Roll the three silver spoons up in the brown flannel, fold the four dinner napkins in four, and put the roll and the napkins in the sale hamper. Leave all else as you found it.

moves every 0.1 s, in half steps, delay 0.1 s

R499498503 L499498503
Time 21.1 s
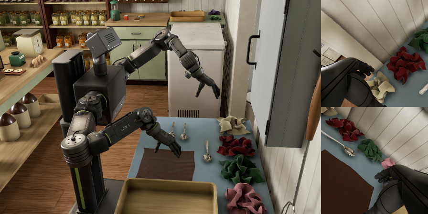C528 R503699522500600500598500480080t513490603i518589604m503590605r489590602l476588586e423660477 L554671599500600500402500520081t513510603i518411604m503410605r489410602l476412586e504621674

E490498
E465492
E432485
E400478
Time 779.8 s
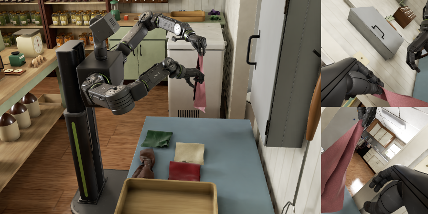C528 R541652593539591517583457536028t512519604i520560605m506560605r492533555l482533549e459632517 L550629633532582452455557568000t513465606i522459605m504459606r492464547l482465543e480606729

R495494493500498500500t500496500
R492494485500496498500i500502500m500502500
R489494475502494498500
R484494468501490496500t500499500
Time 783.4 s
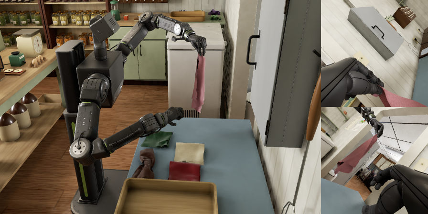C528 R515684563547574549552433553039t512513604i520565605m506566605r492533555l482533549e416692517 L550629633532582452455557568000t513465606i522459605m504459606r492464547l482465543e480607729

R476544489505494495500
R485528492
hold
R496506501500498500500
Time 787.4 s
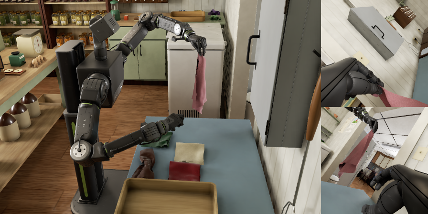C528 R516689564538572558561433542039t513514604i520564605m505566605r492533555l482533549e416695519 L550629633532582452455557568000t513465606i522459605m504459606r492464547l482465543e480607729

R540470527525514537500m501499500
R540470527525516539500
R540470529528516541500m500499500
R540470531528516541500
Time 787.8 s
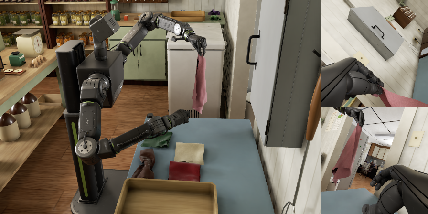C528 R522685568528570565576442529038t512514604i520564605m506565605r492533555l482533549e423689515 L550629633532582452455557568000t513465606i522459605m504459606r492464547l482465543e480607729

R540470531528516541500
R541470533528516541500
R541472533528514541500t500501500e561484504
R541472535527514539500
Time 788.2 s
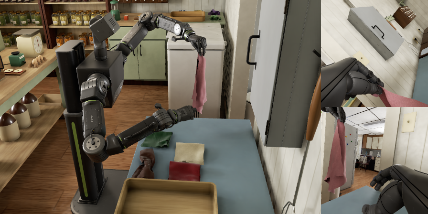C528 R528681573519566573589457516037t512514604i520564605m506564605r492533555l482533549e432685513 L550629633532582452455557568000t513465606i522459605m504459606r492464547l482465543e480607729

R539474535525514539500
R537476536523514537500
R533476534523512533500t500505500i500497500m500498500r500500499
R531478534520512532500t500501500i500499500m500499500r500501500
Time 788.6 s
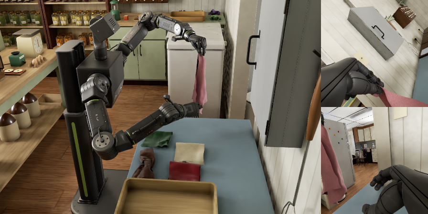C528 R534677578511558581597476504037t512515604i520564605m505564605r492533555l482533549e441683515 L550629633532582452455557568000t513465606i522459605m504459606r492464547l482465543e480607729

R529480535518510528500t500504500i500498500m500498500
R527482535517508524500t500498500i500501500m500500501
R523486533513508521500i500501500
R518488532510506517500t500498500i500501500
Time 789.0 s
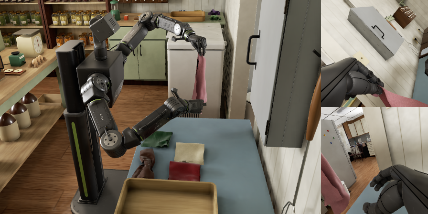C528 R539674583507551586600491497032t513518604i520562605m505562605r492534555l482533550e449683518 L550629633532582452455557568000t513465606i522459605m504459606r492464547l482465543e480607729

R512492531508504511500i500499500m500500499
R508494529505502507500m500499499
R504498530
R502500530502500502500t500501500
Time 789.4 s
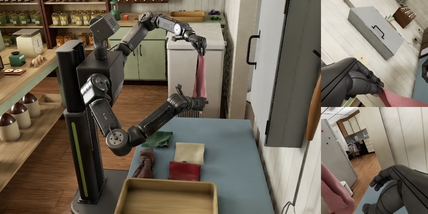C528 R542673588505547588600499495034t512516604i520562605m505563605r492534555l482533550e454683520 L550629633532582452455557568000t513465606i522459605m504459606r492464547l482465543e480607729

R502502532502498502500
R500502532i500499500
R500504532r500499500
R500506530502496500500
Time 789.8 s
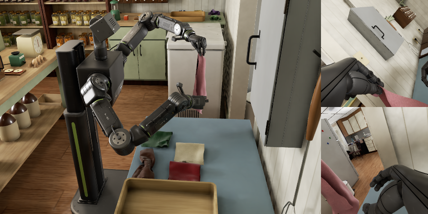C528 R542673593504546589600501495033t512517604i520562605m505562605r492534555l482533550e456684522 L550629633532582452455557568000t513465606i522459605m504459606r492464547l482465543e480607729

R498506531
R498506531502496500500
R498506529502496500500m500499500
R498506529502496500500m500501500
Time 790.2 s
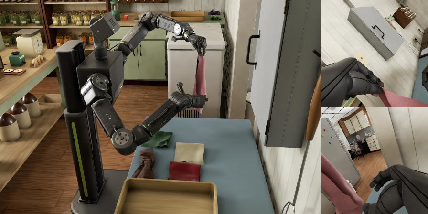C528 R542674597503546589600501497032t512517604i520561605m505562605r492533556l482533550e458686524 L550629633532582452455557568000t513465606i522459605m504459606r492464547l482465543e480607729

R497506527502496500500t500505500i500497500m500498500r500500499
R497508525502496500500t501500500i500499500m500501500r500501500
R495508521502496498500t500504500i500498500m500497500r500501499
R494506519502496498500t500499500i500501500m500499500r500500501
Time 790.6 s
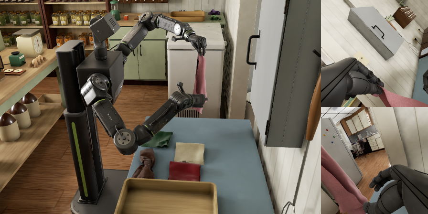C528 R542675601501545590600501499029t513519604i520559605m505561605r492534555l482533550e460687526 L550629633532582452455557568000t513465606i522459605m504459606r492464547l482465543e480607729

R496504515m500499500
R496504513
R497504508500498500500
R497502504
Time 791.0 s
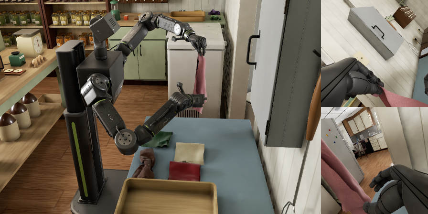C528 R542676604499544590600500501029t513518604i520560605m505560605r492533556l482533550e460688527 L550629633532582452455557568000t513465606i522459605m504459606r492464547l482465543e480607729

hold
hold
R499502508t500501500i500499500
R498506518t500505499i500497499m500498499r500500499
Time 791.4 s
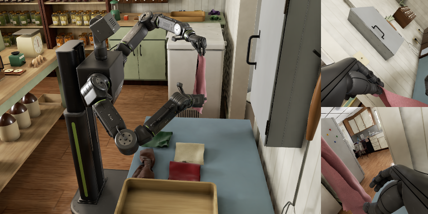C528 R542676604499544590600500501030t513518604i520560605m505560605r492533556l482533550e460688528 L550629633532582452455557568000t513465606i522459605m504459606r492464547l482465543e480607729

R500512530t500502500i500498500m500498500
R499516538t500503500i500498500
R499518540t500500501
R499516538t500502500
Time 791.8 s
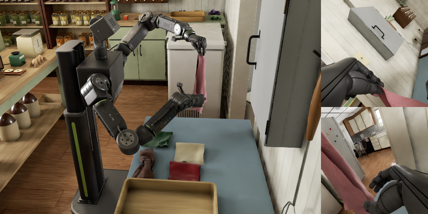C528 R542678609499544590600500501024t513521604i520558605m505559605r492533555l482533550e461689529 L550629633532582452455557568000t513465606i522459605m504459606r492464547l482465543e480607729

R498514534t500507498i500497499m500497499r500501498l500500499
R498512529t500502500i500497500m500497500r500501500l500499501
R497512525t500503500i500499500m500499500l500499500
R499510522t500498501m500500501r500500501l500500501
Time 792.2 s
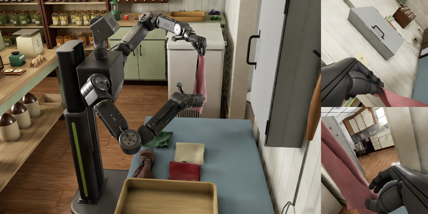C528 R542681614499544590600500501018t513525604i520555605m505556605r492534554l482533550e463691532 L550629633532582452455557568000t513465606i522459605m504459606r492464547l482465543e480607729

R498508518t500499500
R498506512t500504499i500497500m500497500r500500499l500500499
R497502508t501500500i500501500m500499500r500499500l501500500
Rt500504499i500499500m500498499l500500499
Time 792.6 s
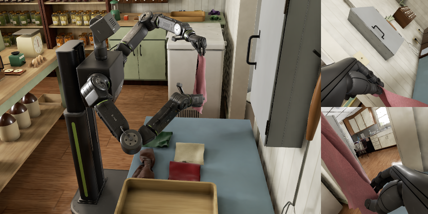C528 R542682617499544590600500501016t513526604i520555605m505555605r492534555l482533550e464693534 L550629633532582452455557568000t513465606i522459605m504459606r492464547l482465543e480607729

Rt500499501i500499500m500499500r500500501l500500501
Rt500502500m500498500l499500500
Rt500506498i500496499m500496499r500500498l500500498
Rt500499500i500499500m500500501r499500500l501500500
Rt500500501i500499501m500498501l501500501
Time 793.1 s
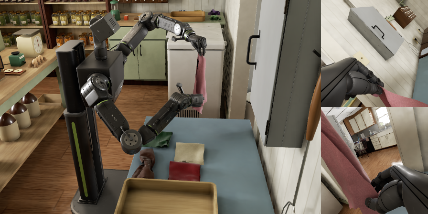C528 R542682617499544590600500501012t513528604i520553605m505553605r492534555l482533549e464693534 L550629633532582452455557568000t513465606i522459605m504459606r492464547l482465543e480607729

Rt500500502i500497501m500496501r500500501
Ri500496500m500494500
Rt500505500i500494500m500494500
Rt500506500i500494500m500494500
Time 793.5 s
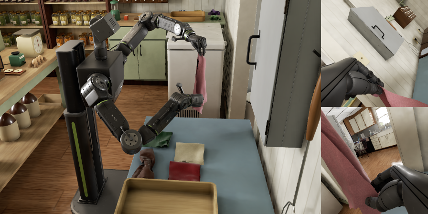C528 R542682617499544590600500501008t513529605i520550606m505549606r492534555l482533550e464693534 L550629633532582452455557568000t513465606i522459605m504459606r492464547l482465543e480607729

Rt500506500i500494500m500494500
Rm500498499
Rt500506498i499496499m500496498l500500499
Rt501512496i498493498m499493497r500500498l500500498
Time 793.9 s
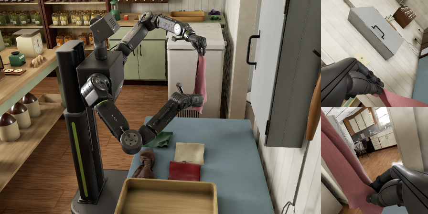C528 R542682617499544590600500501000t513533605i520544606m506544606r492534555l482533550e464693534 L550629633532582452455557568000t513465606i522459605m504459606r492464547l482465543e480607729

Rt501514494i498492497m499492496
Rt501514495r500500497l501500498
Rl501500498
Rm499493497r500500498
Rr500500498l500500498
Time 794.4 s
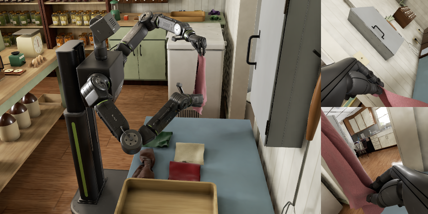C528 R542682617499544590600500501000t513534605i520543606m505542605r492534553l483533548e464693534 L550629633532582452455557568000t513465606i522459605m504459606r492464547l482465543e480607729

Rr500500498l500500498
Rr500500498
Rr500500498l500501498
R498498498500500498500r500501498
R499496490497500496500 L498498500500502500500
R502492482493498493500l500501499 L500500500
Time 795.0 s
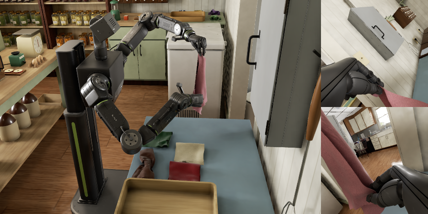C528 R542682617499544590600500501000t513534605i520543606m505542606r492534549l482534544e464693534 L550629633532582452455557568000t513465606i522459605m504459606r492464547l482465543e480607729

R503486473491496489500r499501499 L502500500500504500500
R504482465486496488500 L504502501
R503480461484494484500l500501499 L504502501500504500500
R501478458484494482500r500501499 L504504501500504500500
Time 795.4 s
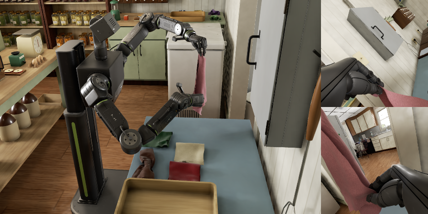C528 R543681614500548588600496503000t513534605i520543606m505542606r491535548l482535543e464691532 L551629633531582452456557569000t513465606i522459605m504459606r492464547l482465543e481608729

R500476456483494480500 L502504502500506500500
R498476456481494480500r500501499 L502506502502506500500
R497478458482494482500 L500506502
R495478462482492482500 L500506502502504500500
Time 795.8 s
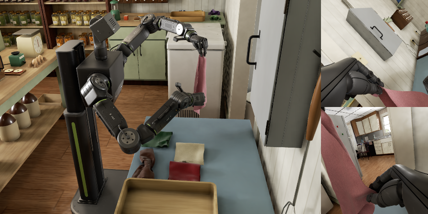C528 R543678607502555583599486507000t513534605i520543606m505542605r491536547l482535543e462688529 L552630634530582451458557570000t513465606i522459605m504459606r492464547l482465543e483611730

R493478465484494484500 L498506502500504500500
R492476467484494484500 L496506503500504500500
R490476469484494484500 L497508504500504500500
R490476471484494484500 L495508505500504500500
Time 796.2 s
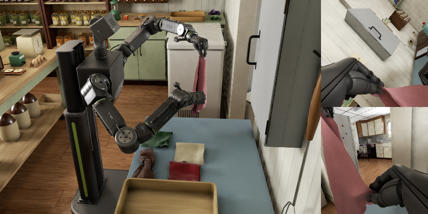C528 R543675601505562578597479511000t513534605i520543606m505541605r491536547l482535543e461684526 L552631634528583451459556572000t513465606i522459605m504459606r492464547l482465543e484613730

R490476471484494484500 L493510505500506500500
R490478473484494484500 L490512503
R490478473484494484500 L488512504502504502500
R489478475484494484500 L486512504502504502500
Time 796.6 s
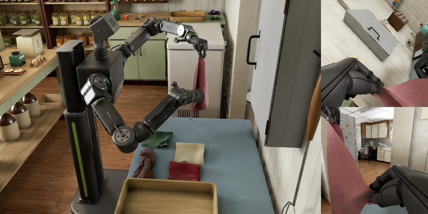C528 R542672596508568572594472517000t513534605i520543606m505541605r491536547l482535543e459681523 L551633634527583451461556573000t513465606i522459605m504459606r492464547l482465543e485616731

R489478475484494484500 L487514506502504500500
R489478477484494484500 L487514506500506500500
R487478479484494484500 L487516506
R486480482484494484500 L485516506500504502500
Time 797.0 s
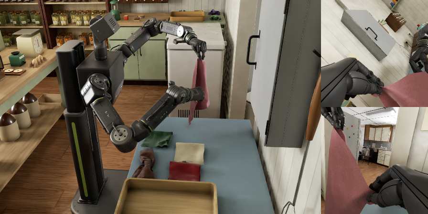C528 R540669592512574567591465522000t513534605i520543606m505541605r491536547l482535543e458679521 L550635635526583451462556574000t513465606i522459605m504459606r492464547l482465543e485617733

R482480482484494484500 L481518507502504500500
R480480483486494484500 L477520507502504500500
R476480483486494484500 L475520507502504500500
R474482485484494484500e479480481 L473522508500506500500
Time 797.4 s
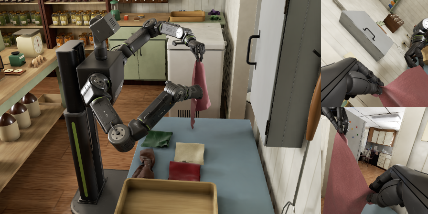C528 R538666589516578561587460528000t513534605i520544606m505541605r491536547l482535543e456677519 L547638636524583450464555575000t513465606i522459605m504459607r492464547l482465543e484619735

R472482488484494484500 L471522508
R470482490484494484500 L469524510500506502500
R469482492484494484500 L469524510
R469482494484494484500 L467526510502504502500
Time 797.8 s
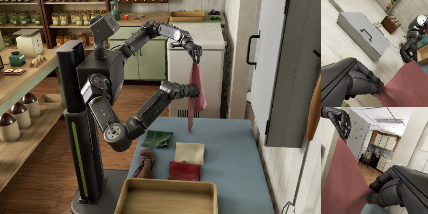C528 R535664587521581555583455534000t513534605i520544606m505541605r491536547l482535543e453674516 L543641637523583450466555576000t513465606i522459605m504459607r492464547l482465543e483621737

R467482496484494482500 L467528508502504500500
R466482498484494482500 L463530509502506500500
R462482501481492480500 L459532511e484510518
R460482501481492480500 L455534512502506502500
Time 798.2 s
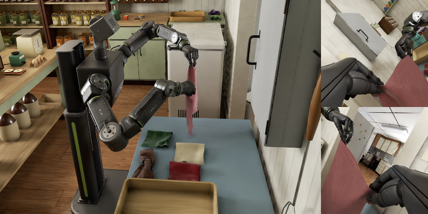C528 R530661586527583548577451541000t513534605i520544606m505541605r491536547l482535543e450672514 L539646638522584450467554577000t513464606i522459605m504459607r492464547l482465543e481623740

R458482501481492480500 L455536514
R458482501482492482500 L453536512502506502500
R460484503484494484500 L457534512500506500500
R464486505484494486500 L461530509
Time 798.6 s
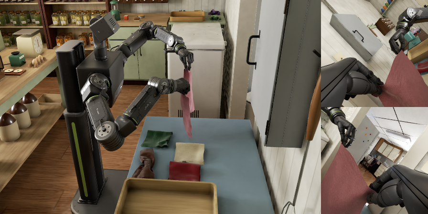C528 R525659585534584541570448548000t513534605i520544606m505541605r491536547l482535543e446669511 L532651640520584450469554578000t513464606i522459605m504459607r492464547l482465543e478625743

R470490504488496487500 L467524508500504500500i496508497
R476492503491496489500 L475518507
L482510504
hold
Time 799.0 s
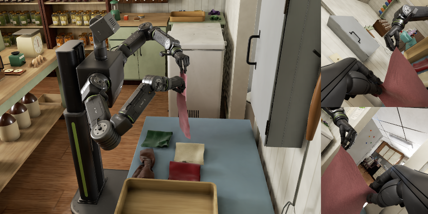C528 R520657586539585536565447554000t513534605i520544606m505541605r491536547l482535543e443667510 L527656641519584450470554579000t513465606i522459605m504459607r492464547l482465543e476627746

hold
hold
hold
hold
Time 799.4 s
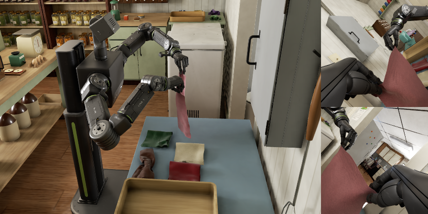C528 R520657586540584535564447555000t513534605i521544606m505541605r491536547l482535543e442667509 L526656642519584450471554579000t513465606i522459605m504459607r492464547l482465543e475628747

hold
hold
hold
R489500506 L491500505
